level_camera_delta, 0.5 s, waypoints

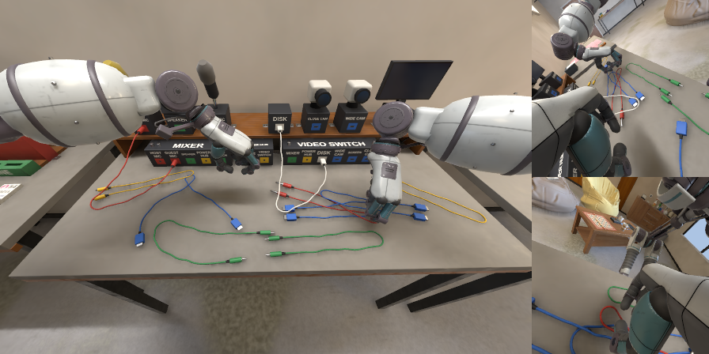R 311 442 303, 0 100 0, -29 0 -96, 9, tips 24 37 133, 26 80 136, 9 54 93. L -85 370 390, 0 100 4, -100 0 8, 10, tips 24 -37 133, 26 -80 135, 9 -54 93. Base. Head 0 45. Camera 480, 0 71 71, 100 0 0

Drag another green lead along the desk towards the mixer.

R499500500500500500501t500500500i500500500m500500500 L602546494496512500499t500500500i500500500m500500500 B500500500
